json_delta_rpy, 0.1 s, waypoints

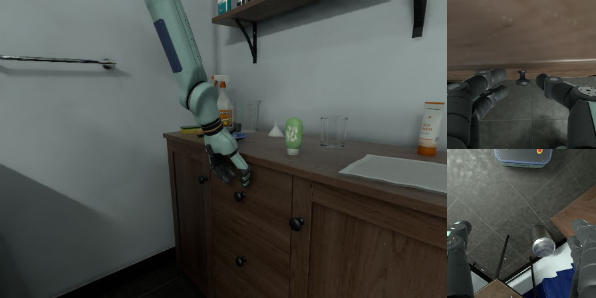R 532 7 499, 0 0 -100, 0 100 0, 152, tips 0 -92 177, 15 90 178, -15 90 178. L 401 770 146, 30 31 -90, 72 -69 0, 44, tips 0 34 177, 15 -33 178, -15 -33 178. Camera 462 53 403, -13 97 -22, 99 13 -3

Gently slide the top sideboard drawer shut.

{"right": {"position": {"x": 0.2, "y": 0.7, "z": -0.1}}, "left": {"position": {"x": -11.9, "y": -12.4, "z": 12.6}, "rotation": {"roll": 0.7, "pitch": -0.3, "yaw": -0.8}, "grip": 0.42, "thumb": {"thumb_x": 0.0, "thumb_y": 10.0, "thumb_z": 0.0}, "index": {"index_x": 0.0, "index_y": -17.0, "index_z": 1.0}, "middle": {"middle_x": 0.0, "middle_y": -10.0, "middle_z": 0.0}}}
